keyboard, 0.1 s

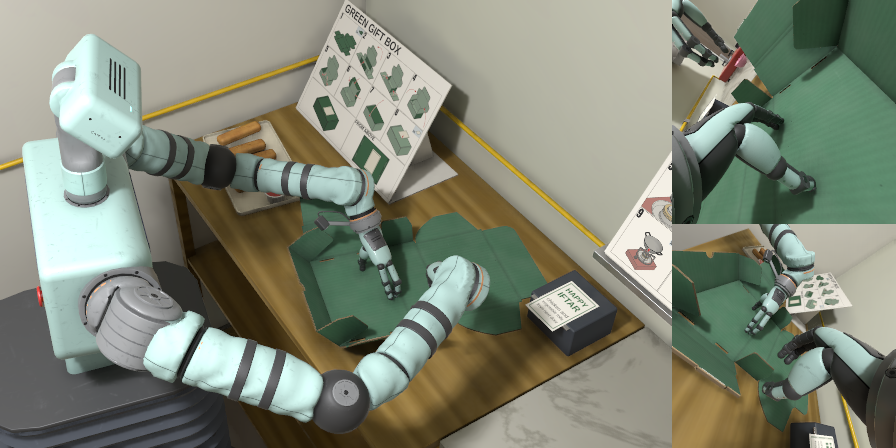R 168 1239 1110, 9 99 13, -19 -11 97, 39, tips 13 13 104, 18 65 105, 3 66 105. L 62 1359 1267, 2 100 -2, -59 3 81, 81, tips 13 8 102, 18 -89 104, 4 -89 105. Base. Camera 1372, -1 69 73, 100 2 0

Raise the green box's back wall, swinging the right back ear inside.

R> a2 f11 w14 x11 thumb -1 -14 3 index 1 5 1 middle 0 0 1 L> middle 0 -1 0
